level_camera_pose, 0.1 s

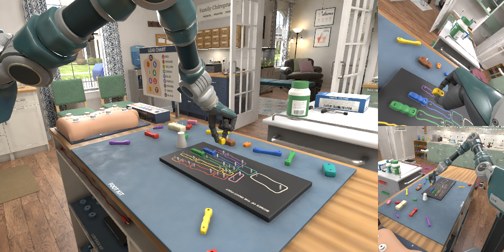R 96 274 734, 1 100 0, 82 -1 57, 4, tips 15 34 124, 16 62 125, 7 45 63, -10 43 56, -22 42 51. Base. Camera 362, -1 30 95, 100 4 0
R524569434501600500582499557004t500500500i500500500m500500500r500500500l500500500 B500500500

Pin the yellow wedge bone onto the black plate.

R525569418501600500579499561000t501513496i501489497
